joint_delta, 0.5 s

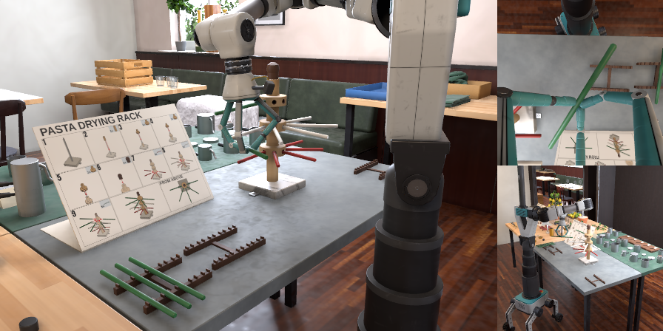R joints 110 47 -120 121 -83 72 -146, 356 -139 177, -10 0 -100, 81 58 -8, 5, tips 0 -14 166, 4 4 167, -5 4 166. Torso joints 365. Base. Camera 81 817 470, 26 -92 -29, -96 -27 -1

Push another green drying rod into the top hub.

R615705477533550678487495t500508496i492494495m508495495 T504 B500500500
